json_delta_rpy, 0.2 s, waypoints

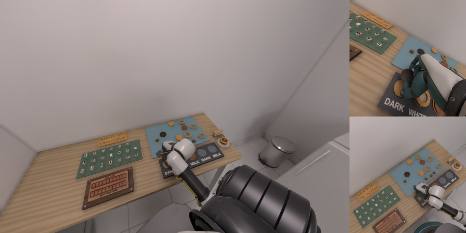R 371 -251 56, 9 22 -97, 95 -32 1, 27, tips 16 18 107, 16 76 108, 6 45 65, -10 41 58, -22 41 52. Base. Camera 60 -59 661, 58 -49 -65, -64 -77 1

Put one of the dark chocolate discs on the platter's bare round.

{"arm": {"position": {"x": -24.7, "y": 6.9, "z": -16.2}, "rotation": {"roll": 0.4, "pitch": 0.4, "yaw": 2.5}, "grip": 0.12, "thumb": {"thumb_x": -0.2, "thumb_y": 4.3, "thumb_z": -1.6}, "index": {"index_x": 0.8, "index_y": -4.7, "index_z": -1.5}, "middle": {"middle_x": 0.0, "middle_y": 0.1, "middle_z": 0.0}, "ring": {"ring_x": -0.2, "ring_y": 0.2, "ring_z": -0.2}, "little": {"little_x": 0.4, "little_y": 0.0, "little_z": -0.1}}}
